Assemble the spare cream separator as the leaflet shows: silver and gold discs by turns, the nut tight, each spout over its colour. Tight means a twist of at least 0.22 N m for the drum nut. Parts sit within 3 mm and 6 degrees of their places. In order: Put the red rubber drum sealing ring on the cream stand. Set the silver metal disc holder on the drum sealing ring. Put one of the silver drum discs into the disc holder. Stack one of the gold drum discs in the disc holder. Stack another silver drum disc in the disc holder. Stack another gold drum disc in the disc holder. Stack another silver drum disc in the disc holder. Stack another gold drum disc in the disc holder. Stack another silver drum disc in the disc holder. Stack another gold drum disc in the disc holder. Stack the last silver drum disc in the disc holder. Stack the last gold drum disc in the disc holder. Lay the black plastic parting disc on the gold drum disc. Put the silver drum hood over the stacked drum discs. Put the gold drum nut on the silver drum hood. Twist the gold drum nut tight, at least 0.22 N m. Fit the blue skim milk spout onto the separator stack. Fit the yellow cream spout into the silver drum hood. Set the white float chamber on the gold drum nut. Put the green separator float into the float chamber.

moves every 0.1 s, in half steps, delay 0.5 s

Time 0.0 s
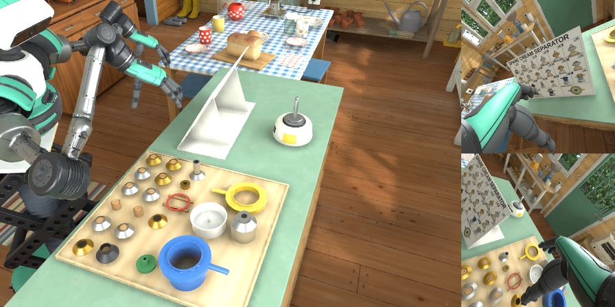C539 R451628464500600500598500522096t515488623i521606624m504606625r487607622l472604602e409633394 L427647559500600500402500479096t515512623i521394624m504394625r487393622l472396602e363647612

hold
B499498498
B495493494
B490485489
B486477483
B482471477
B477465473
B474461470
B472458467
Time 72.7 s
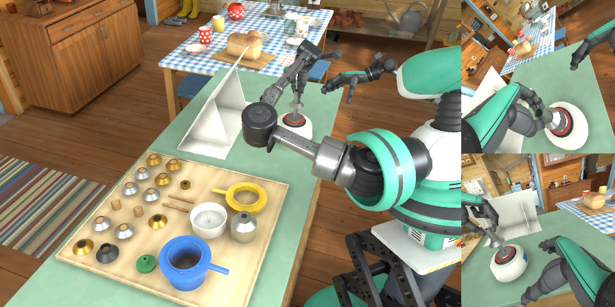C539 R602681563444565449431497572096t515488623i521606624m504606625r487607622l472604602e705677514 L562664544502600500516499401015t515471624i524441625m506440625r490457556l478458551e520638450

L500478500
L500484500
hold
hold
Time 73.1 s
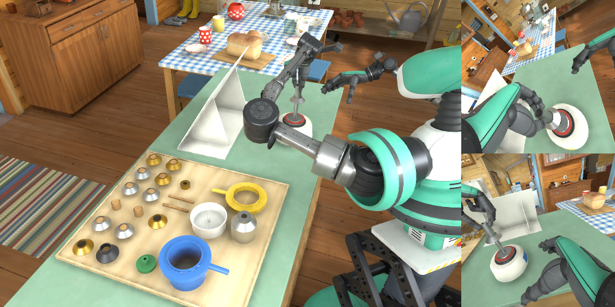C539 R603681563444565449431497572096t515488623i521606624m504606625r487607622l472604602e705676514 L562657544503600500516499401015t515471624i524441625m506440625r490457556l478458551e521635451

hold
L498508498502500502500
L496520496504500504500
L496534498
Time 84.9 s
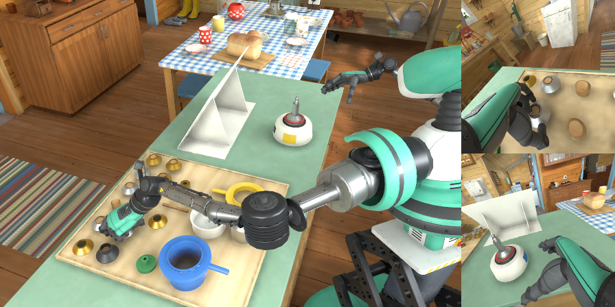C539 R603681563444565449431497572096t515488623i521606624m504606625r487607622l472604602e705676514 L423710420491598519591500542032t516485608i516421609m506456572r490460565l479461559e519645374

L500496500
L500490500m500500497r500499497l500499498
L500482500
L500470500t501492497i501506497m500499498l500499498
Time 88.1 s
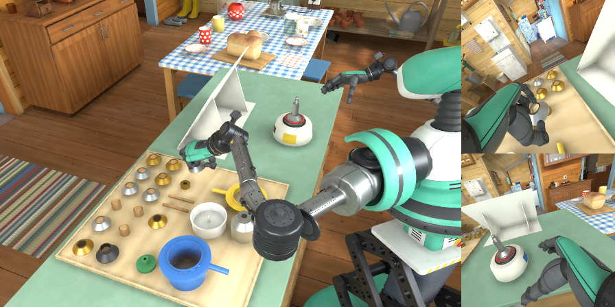C539 R603681563444565449431497572096t515488623i521606624m504606625r487607622l472604602e705677514 L478686468493598520595512472025t516481607i517426607m506455563r490457556l478458551e524644367

L585478577502534506500t499494499
L585478577502532504500
L585478577504532504500
L585478575504534504500
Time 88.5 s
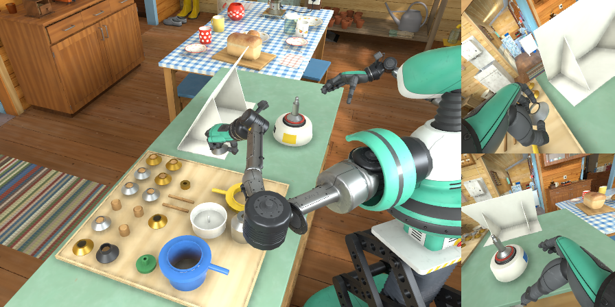C539 R603681563444565449431497572096t515488623i521606624m504606625r487607622l472604602e705676514 L496681484494597522586516451025t516481607i517426607m506455563r490457556l478458551e519645375

L585478575504534504500
L585478575504532504500
L585478575506532506500
L583478575506534504500e498492584
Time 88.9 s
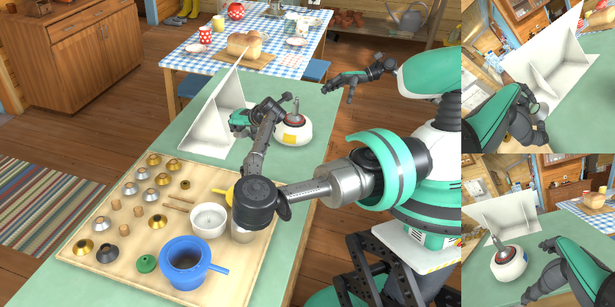C539 R603681563444565449431497572096t515488623i521606624m504606625r487607622l472604602e705676514 L513677499496597524571520433025t516481607i517426607m506455563r490457556l478458551e513644387

L585478575506534504500e501486582
L585476577506532504500
L585478575506532504500
L579482571504532502500
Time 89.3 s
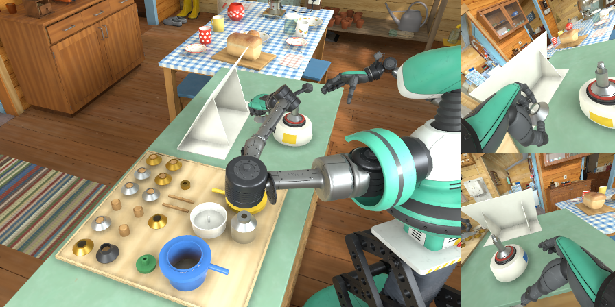C539 R602681563444565449431497572096t515488623i521606624m504606625r487607622l472604602e705676514 L531672515499596527553524418025t515481607i517426607m506455563r490457556l478458551e509644404

L560498554494524498500
L534514536484514495500
L513530517474506494500
L502534506470502494500
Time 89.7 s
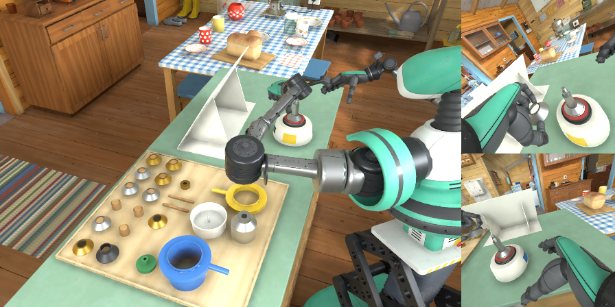C539 R602681563444565449431497572096t515488623i521606624m504606625r487607622l472604602e705676514 L549668530503595531532528409025t515481607i517426607m506455563r490457556l478458551e510642422

L500532502474500496500
L500526500478500495500
L500518500486500497500
L500508500492500499500
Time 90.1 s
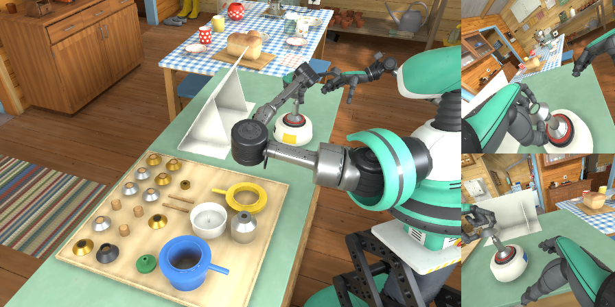C539 R603681563444565449431497572096t515488623i521606624m504606625r487607622l472604602e705676514 L562667542508596525515524404025t515481607i517426607m506455563r490457556l478458551e513642436

hold
L500500500
L500500500
Le500492498
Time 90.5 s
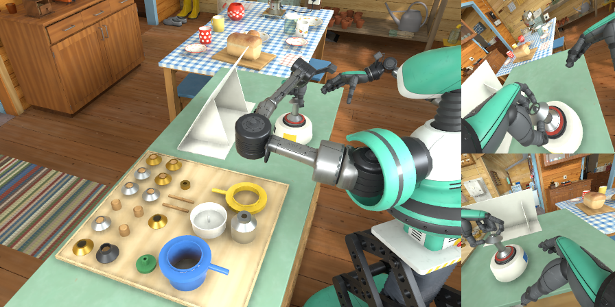C539 R603681563444565449431497572096t515488623i521606624m504606625r487607622l472604602e705676514 L563674542512599506515504401025t515481607i517426607m506455563r490457556l478458551e516642443

hold
hold
L502504500500500504500
L504508502503500508500
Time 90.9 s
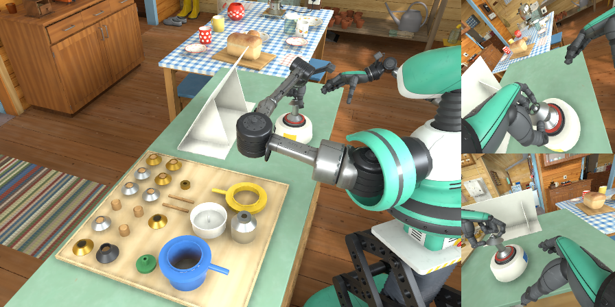C539 R603681563444565449431497572096t515488623i521606624m504606625r487607622l472604602e705676514 L563675542512599503515501401025t515481607i517426607m506455563r490457556l478458551e516642444

L504510500503502508500
L502508500
L502508498
L502510498
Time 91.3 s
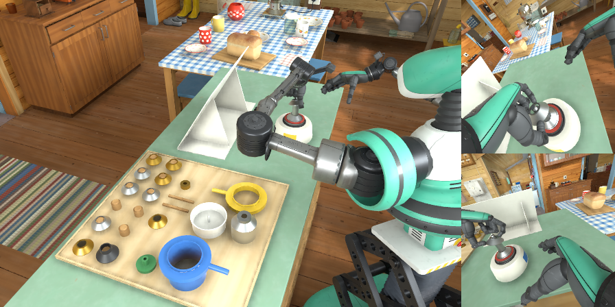C539 R603681563444565449431497572096t515488623i521606624m504606625r487607622l472604602e705676514 L563675542512599503515501401025t515481607i517426607m506455563r490457556l478458551e516641444

L502512496502500500500
L504512494506500502500
L506514494514500503500
L506512496520500505500
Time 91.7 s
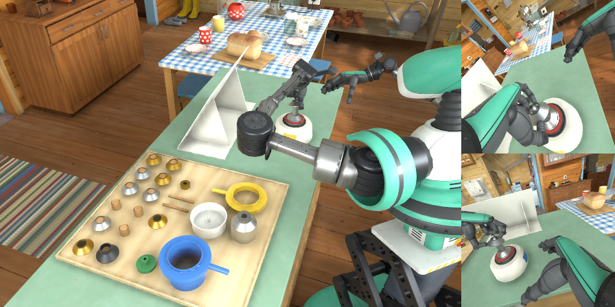C539 R602681563444565449431497572096t515488623i521606624m504606625r487607622l472604602e705676514 L563677542508600504514503401025t515481607i517426607m506455563r490457556l478458551e517641444

L506514496520500505500
L508516495518502503500
L506510498
L506510498t501495498i500504499
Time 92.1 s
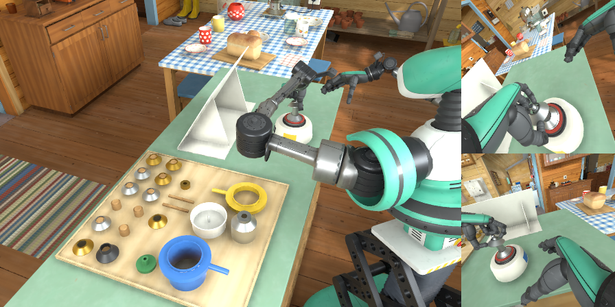C539 R602681563444565449431497572096t515488623i521606624m504606625r487607622l472604602e705676514 L562678542508599507515505401025t515481607i517426607m506455562r490457556l478458551e516642443

L506510500t501495498i500505499
L506510500t501503501i500498502m500502510r500503507l501502506
Lt500504501i499497502m500502511
Lm500501511
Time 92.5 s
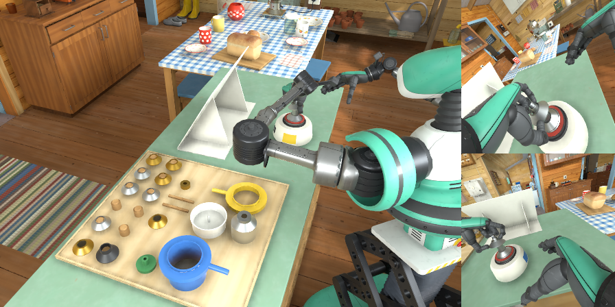C539 R602681563444565449431497572096t515488623i521606624m504606625r487607622l472604602e705676514 L562679542505598519515518403025t516480607i517426607m506455563r490457556l478458551e514644439

Li499498501m500499509r500500502
L506512504i500499501m500499509r500500502l500500502
Lt500503500i500498500m500498509r500500502
Lt499509504i499493503m500497509r500500502l500500502
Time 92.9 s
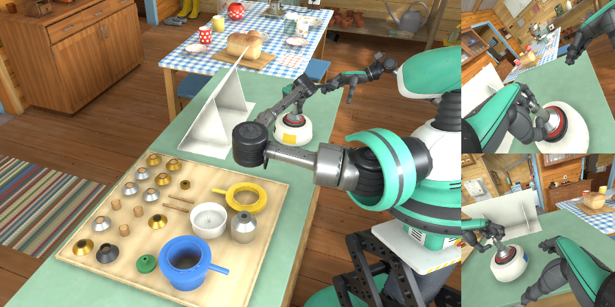C539 R602681563444565449431497572096t515488623i521606624m504606625r487607622l472604602e705676514 L562680542505597522514521403017t517474605i517430606m506456564r490458557l478459552e514645438

Lt499509505i499493504r500500502
Lm499497506
L510506505t499503502
L510490505
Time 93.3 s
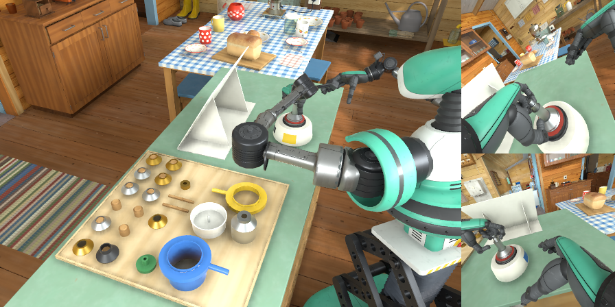C539 R602681562444565449431497572096t515488623i521606624m504606625r487607622l472604602e705676514 L562679542505597523515522404021t516478606i516426608m506458573r490460563l479460557e514645437

L510468505
L508436503m500497502
L498422494500498502500m500499498e502468502
L470444466498492500500m500501496e490478469
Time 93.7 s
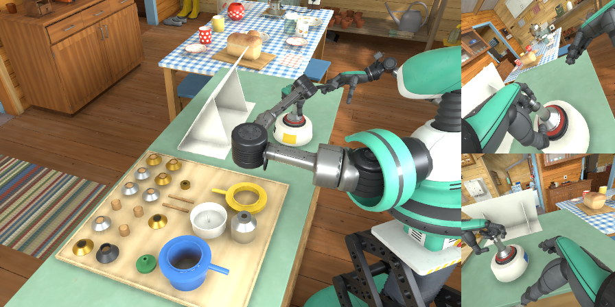C539 R602681562444565449431497572096t515488623i521606624m504606625r487607622l472604602e705676514 L562680542505597523515522404034t516487611i515419612m507457577r490460566l479460559e513645437

L438488438496486498500m500502495e479494431
L419514423496482496500m500502496
L415522421496482494500m500501497
L415526425496482494500
